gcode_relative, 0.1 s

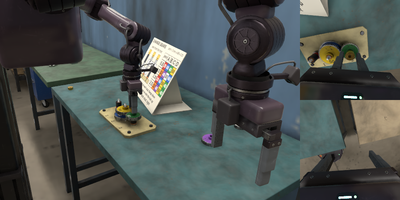R 330 -438 1090, 0 0 -100, 0 -100 0, 110. L 338 149 944, 0 0 -100, -10 -99 0, 35. Base. Camera 32 -748 1362, 36 85 -38, 92 -39 0

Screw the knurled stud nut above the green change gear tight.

T2 G91 G1 X-0.3 Y0.0 Z-0.4 A0.0 B0.0 C0.0 S0.4
